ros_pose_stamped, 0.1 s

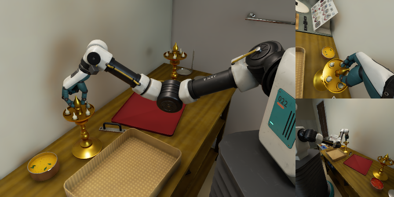R 610 -415 249, 0 0 -100, 99 11 0, 21, tips 14 29 124, 24 65 125, 6 65 125, -10 40 61, -21 40 55. Base. Camera 420 342 728, -10 -84 -54, -99 13 -2
pose: {position: {x: 0.6104, y: -0.4149, z: 0.2490}, orientation: {x: -0.668, y: -0.744, z: 0.001, w: 0.001}}
gripper: {position: 0.0211}
thumb: {thumb_x: 0.0144, thumb_y: 0.0288, thumb_z: 0.1241}
index: {index_x: 0.0238, index_y: 0.0650, index_z: 0.1250}
middle: {middle_x: 0.0055, middle_y: 0.0647, middle_z: 0.1250}
ring: {ring_x: -0.0097, ring_y: 0.0403, ring_z: 0.0607}
little: {little_x: -0.0208, little_y: 0.0400, little_z: 0.0551}
base: {forward: 0.0000, left: 0.0000, turn_left: 0.000}

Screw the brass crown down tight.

pose: {position: {x: 0.6115, y: -0.4152, z: 0.2502}, orientation: {x: -0.846, y: -0.532, z: 0.000, w: 0.002}}
gripper: {position: 0.0062}
thumb: {thumb_x: 0.0184, thumb_y: 0.0603, thumb_z: 0.1111}
index: {index_x: 0.0214, index_y: 0.0485, index_z: 0.1196}
middle: {middle_x: 0.0055, middle_y: 0.0497, middle_z: 0.1185}
ring: {ring_x: -0.0097, ring_y: 0.0403, ring_z: 0.0586}
little: {little_x: -0.0208, little_y: 0.0397, little_z: 0.0538}
base: {forward: 0.0001, left: 0.0000, turn_left: 0.000}
